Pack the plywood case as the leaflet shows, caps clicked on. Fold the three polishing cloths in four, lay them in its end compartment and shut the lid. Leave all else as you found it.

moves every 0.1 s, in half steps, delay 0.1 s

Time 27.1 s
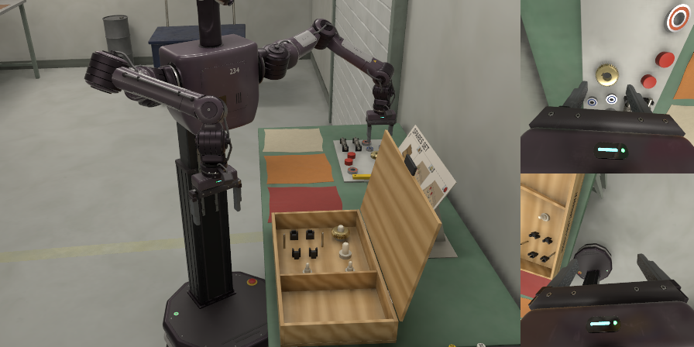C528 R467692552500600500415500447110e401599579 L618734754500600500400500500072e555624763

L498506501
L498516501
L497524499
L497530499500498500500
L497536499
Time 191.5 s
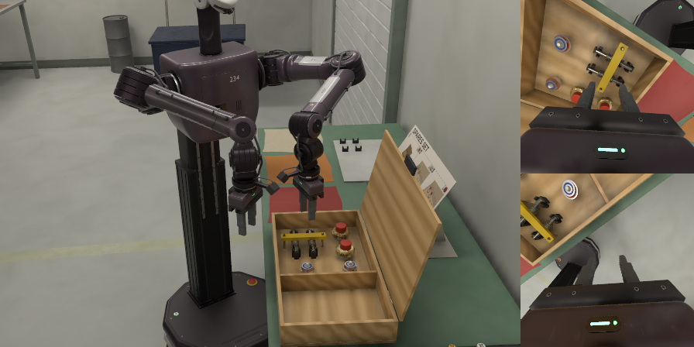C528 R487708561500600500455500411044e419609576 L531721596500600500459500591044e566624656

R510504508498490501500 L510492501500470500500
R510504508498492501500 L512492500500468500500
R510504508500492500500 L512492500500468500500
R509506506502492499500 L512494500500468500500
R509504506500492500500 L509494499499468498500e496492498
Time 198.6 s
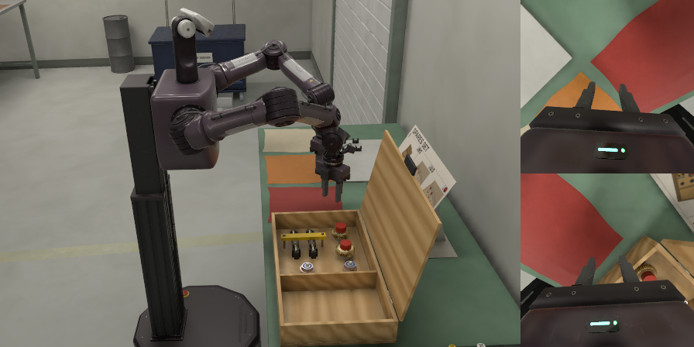C528 R555733641500600500571500430044e510630589 L554733695500600500430500429044e511639749

R501510502 L501510494
R502518503 L506516491
R505524504 L511522491
R506532506500498500500 L512530490500498500500
R506540506 L513538487
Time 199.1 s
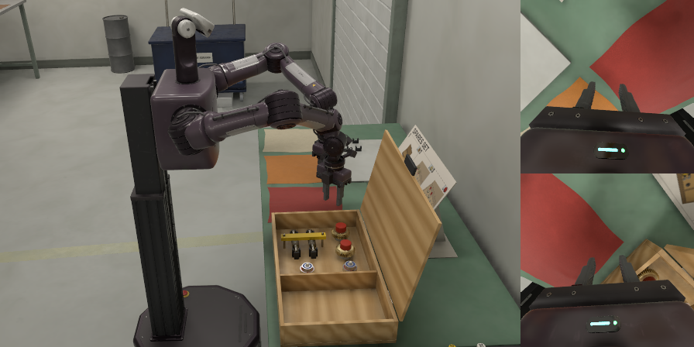C528 R556738641500600500571500430044e512632591 L557738693500600500430500429044e512641747

R506542506e515544509 L511540488
R504540502 L507538493
R501534502 L504534495499498498500
R498528501 L501528497
R498522501 L497522499
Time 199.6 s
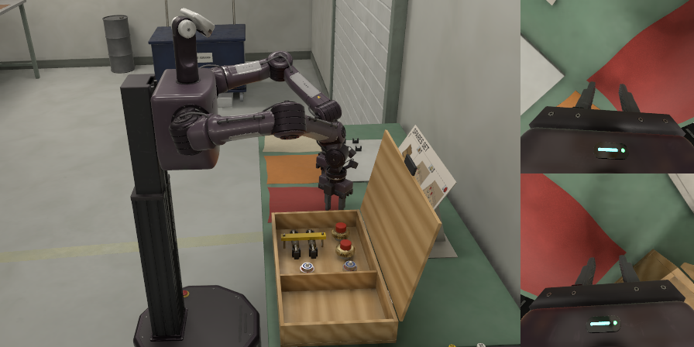C528 R558749643500600500572500430044e515641593 L560749690500600500431500428044e515647742

R497516499 L497516499
L498508501
R497502499500498500500
hold
hold
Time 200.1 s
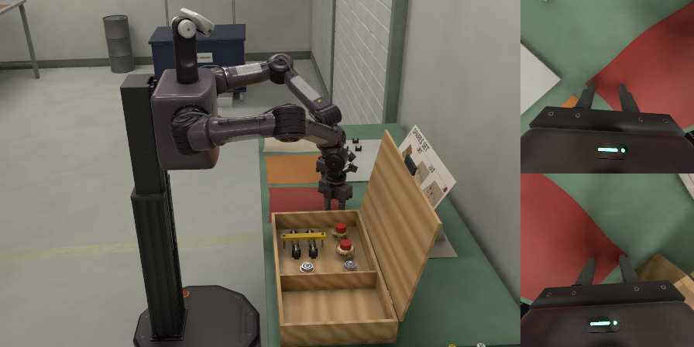C528 R558752642500600500572500431044e516643594 L560752690500600500431500428044e515650741

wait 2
L497500499
R498500501 L497502499
R498504501 L497504499
R497504499 L497504499
R497504499 L498504501
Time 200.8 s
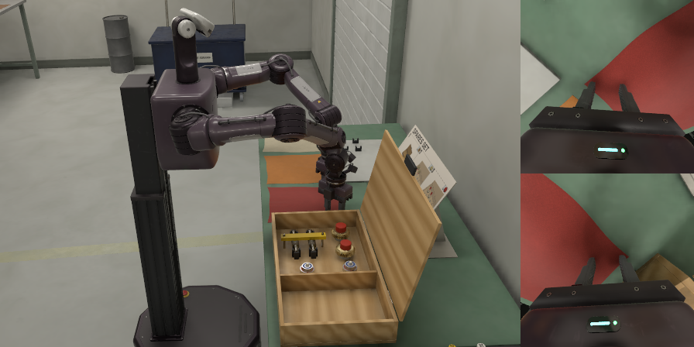C528 R558753643500600500572500431044e516644594 L560753690500600500431500428044e515650741

R497504499 L498504501
R497506499 L497506499
R499504498 L497506499
R499506498 L497506499
hold
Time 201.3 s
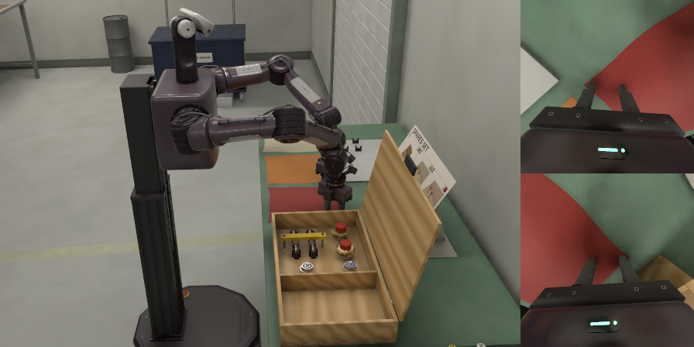C528 R558754643500600500572500431044e516645594 L560754690500600500431500428044e515651741

hold
hold
R497506499500500500497 L497506499501500502497
R498506501 L497506499501500502496
L498504497498500501508
R499504503
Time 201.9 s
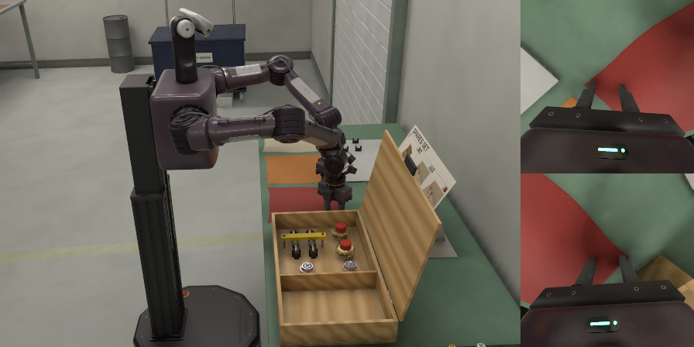C528 R558754643500600500572499431043e516645594 L560754690500600500431500427044e516651740

R498504504500500500497 L496504498500500500497
L496504498
R497506502501500502497 L498504497
R498504504
R498504504500500500497 L497504495
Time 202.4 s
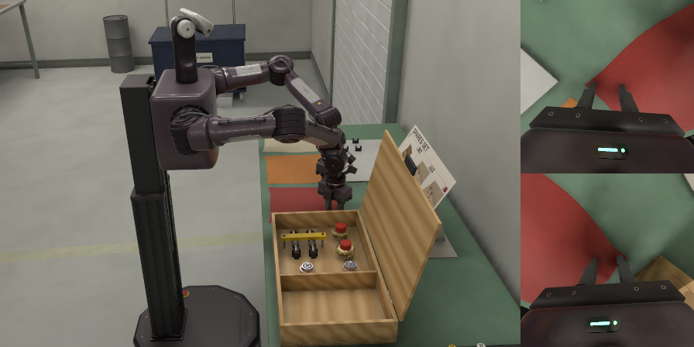C528 R558754643500600500572500431036e516645595 L560754690501600500431501427042e516651740

L497504495498502501497
R497504502500500500497
R496504505 L496504498500500500497
R496504505501500502497 L495506496
L495504496499500503497
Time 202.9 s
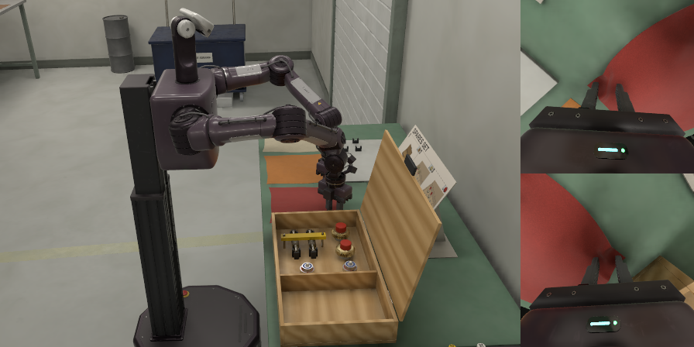C528 R558754644500600499572499431030e516645595 L560754689501600500431500428031e516651740

R497504502500500500497 L497504495
R498506504 L498506497500500500497
R498504504500500500497 L496506498
L496504498498500501497
R497506499501500502497
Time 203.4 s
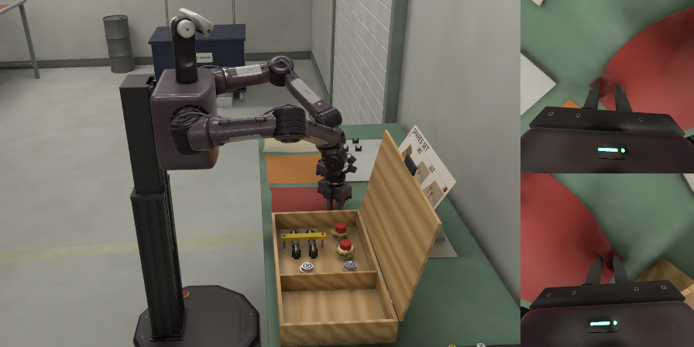C528 R558754645500600499572499431021e516645596 L560754688501600500431501428026e516651739

L496504500500500500497
R497506499500500500497
L496506500501500502497
R496506500500500500497
L496506500498500501497
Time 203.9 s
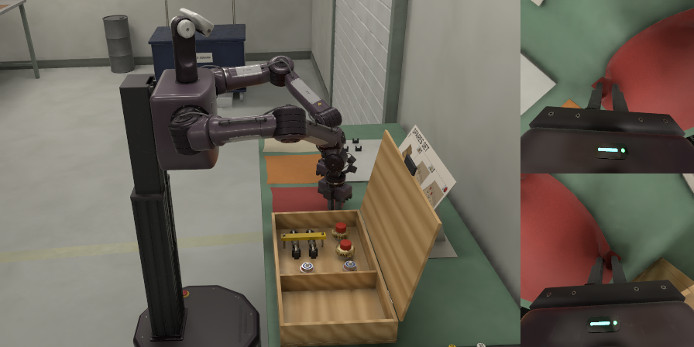C528 R558754645500600500572499431016e516645596 L560754688501600500431501428017e516651739

R496506498501500502497
L496506500500500500497
R496506500500500500497
L496506500501500502497
R496506498500500500497
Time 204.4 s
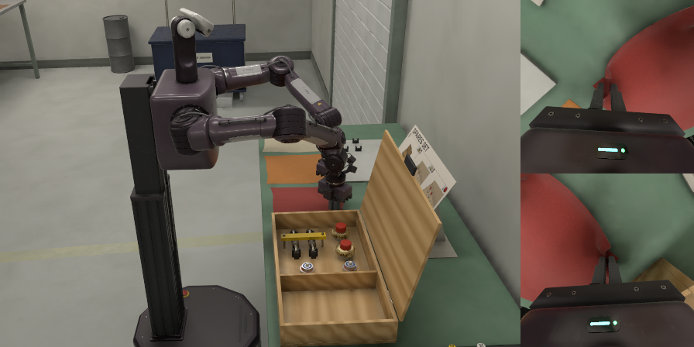C528 R558754645501600500572500431005e516645596 L560754688501600500431501428012e516652739

L496506500498500501497
hold
hold
R496498498 L494498502501500502497
R493490497500500500505 L493490500
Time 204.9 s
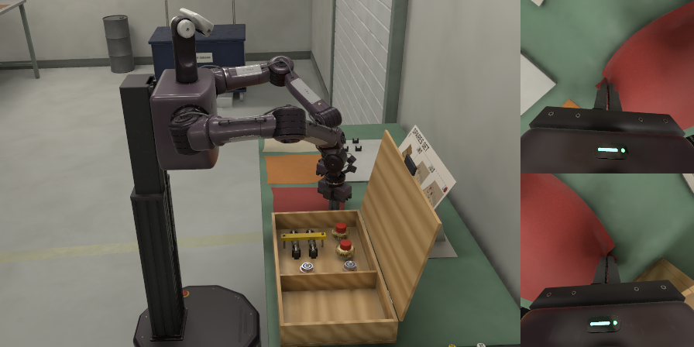C528 R558754645501600500572500431002e516645595 L560754688501600499431500428003e516652739

R492478498 L490478499500500500500
R488468500 L486468500499500498505
R479462501 L479460501
R473458503 L473458503
R469462500 L468462501
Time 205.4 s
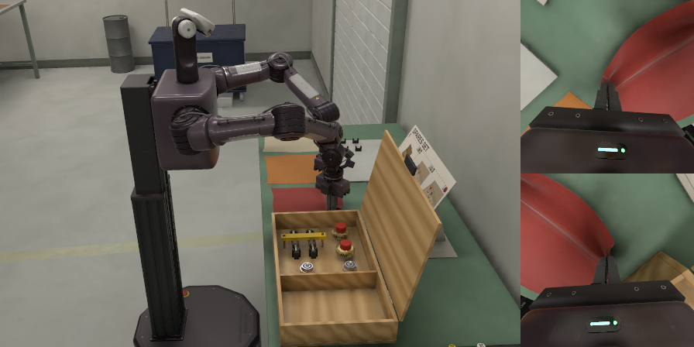C528 R556748645501600500572500431003e515642592 L557747688501600499431500428002e515648743

R463466502 L463468502
R459472502e491480489 L459470502
R456476502 L456476502e492486514
R454480503 L453482504e492488514
R454484503 L452486502e492492514
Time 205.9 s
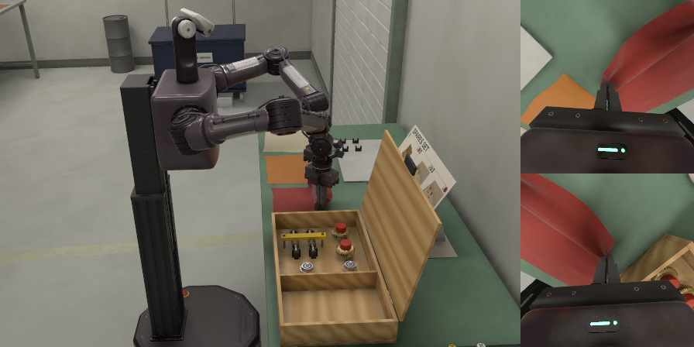C528 R546739645501600500572500431003e512635587 L547739689501600499431500428002e512643749

R452492502 L452490502e492494514
R449496502 L449494502e492486510
R450500503 L449500502e493482507
R452504502 L450504503e494490506
R453508501 L454508503
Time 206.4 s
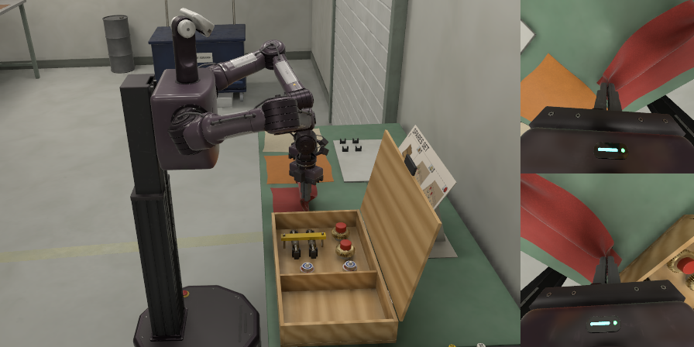C528 R533737646501600500572499431003e510634583 L534737689501600500431500428002e509639753

R459512502 L459512502
R466512503 L463514502
R472512501 L469512500
R478510499 L478508499
R483508499 L486506500
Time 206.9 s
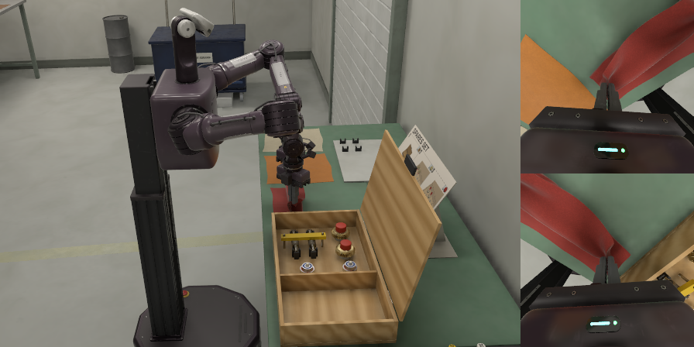C528 R523740647501600500572500431003e510635582 L523740690501600499431500428002e508641756

L491504501
hold
hold
hold
hold
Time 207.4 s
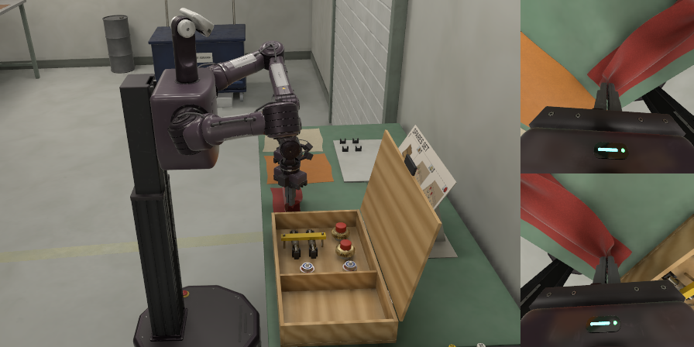C528 R521741646501600500572500431003e510636582 L521741690500600499431500428002e508641756

hold
hold
R503494501 L504494500
R510488501 L511488498
R516484499 L518484498
R525480498 L525480498
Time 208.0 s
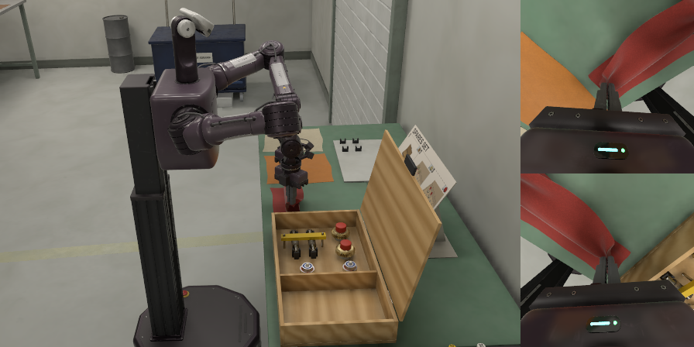C528 R522740647501600500572500431003e510636582 L523740690500600499431500428002e508641756

R532480499 L534480497
R539482499 L541482498e504488483
R546486497e501490513 L546486497
R548490498 L548490498
R547496499 L547496499
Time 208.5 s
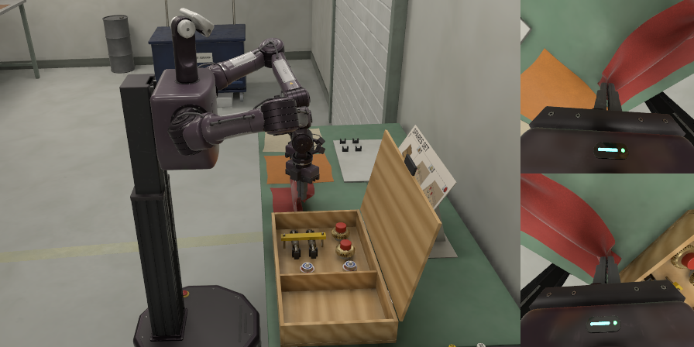C528 R532735646500600500572500431003e509633583 L533735689500600499431500428002e509638753

R546502497 L546502497
R546508497 L547508496
R546512497 L546512497
R543518497 L544518498
R538524497 L541522498
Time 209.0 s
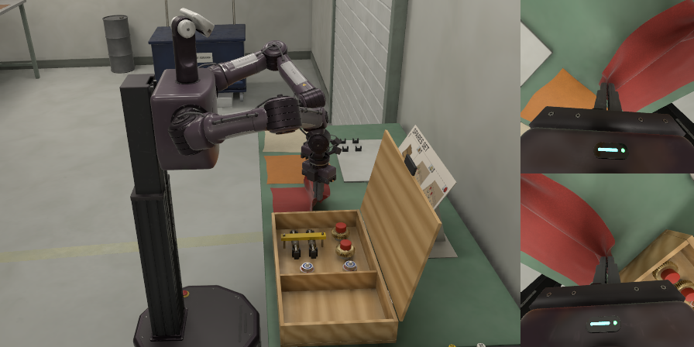C528 R546736646500600500572500431003e512635587 L547736688500600499431500428002e511639748

R536528496e513516527 L537528498e513514468
R532532499 L532532499
R525534498 L526534500
R519534500 L519536500
R512532500 L512532500
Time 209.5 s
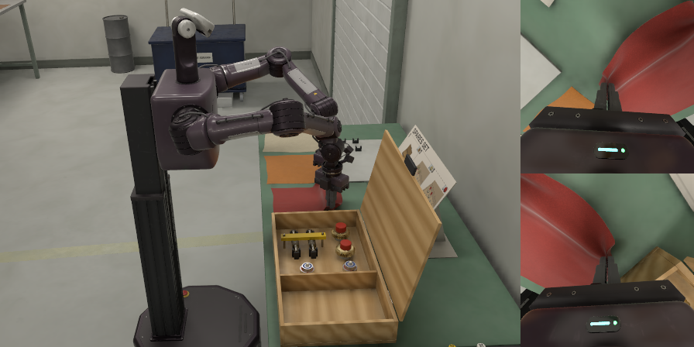C528 R556745645500600500572500431003e515640593 L558745688500600499431500428002e514644741

R506528498 L506526498
R502520499 L502520499
R500512500 L501514502
R500506500 L500506500
hold
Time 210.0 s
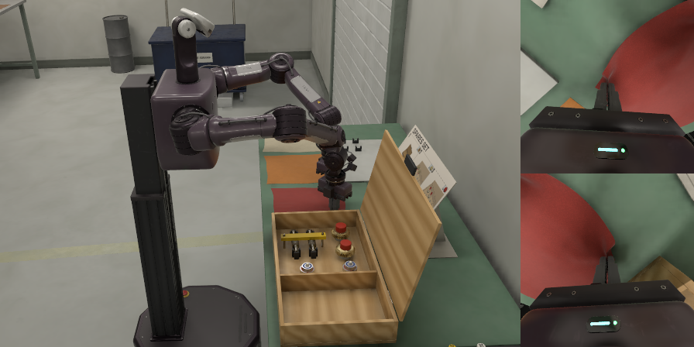C528 R558752645501600500572500431003e516645595 L560752688500600500431500428002e516649739

R497498499
hold
hold
hold
R497498499500500500524 L498498501500500500524
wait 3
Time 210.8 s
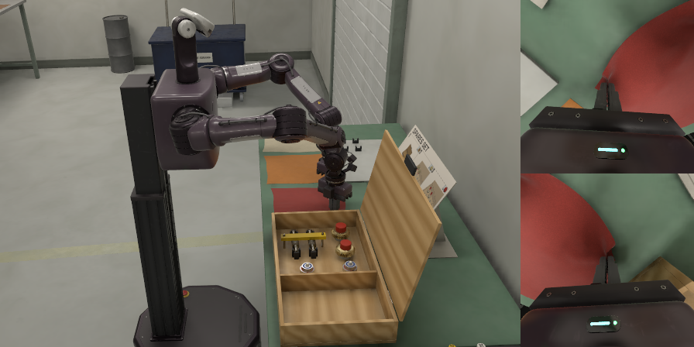C528 R558752645501600500572500431003e516645595 L560752688500600499431500428002e516649739

hold
hold
hold
hold
R499492498500504500500 L498492501500498500500
R499484498500506500500 L498486501500494500500
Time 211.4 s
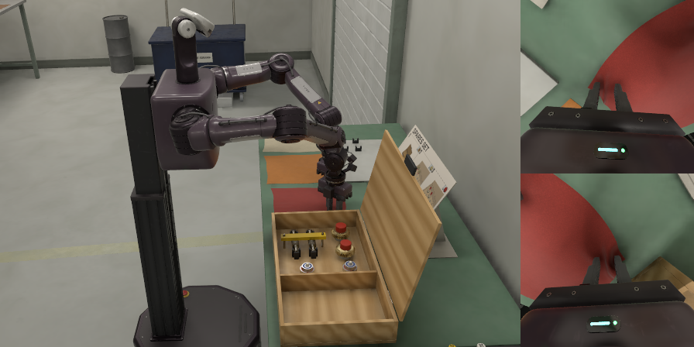C528 R558752645501600500572500431027e516645595 L560752688500600499431500427026e516649739

R502476499498510501500 L499478503501488502500
R504474495498516501500 L500474504501484502500
R506478494500524500500 L505476504500480500500
R506484494500528500500 L506484506500476500500
R506488494500530500500e502500506 L505488504500472500500
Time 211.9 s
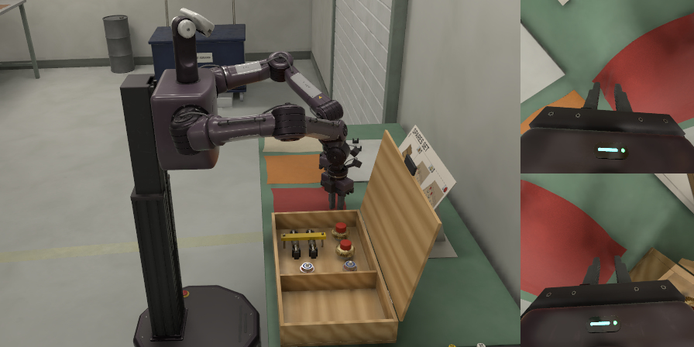C528 R560747644500600500560500420027e516643594 L561747689500600500443500418026e515647740

R504492495500532500500 L503492505502468499500
R504492495500532500500 L503492505502468499500
R504494495500530500500 L504492502500468500500e502500492
R505494497500530500500 L504494502500468500500
R506494494500530500500 L505494504500468500500
